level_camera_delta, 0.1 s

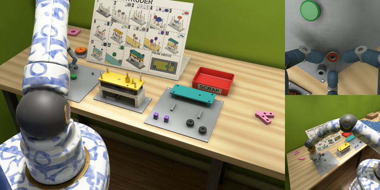R -340 676 1058, 0 100 1, -99 0 14, 33, tips 0 -24 132, 22 12 133, -21 13 133. Base. Camera 694, -1 62 79, 100 1 0

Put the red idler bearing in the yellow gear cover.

R499510500500500500493t500503500i495498500m505497500 B500500500
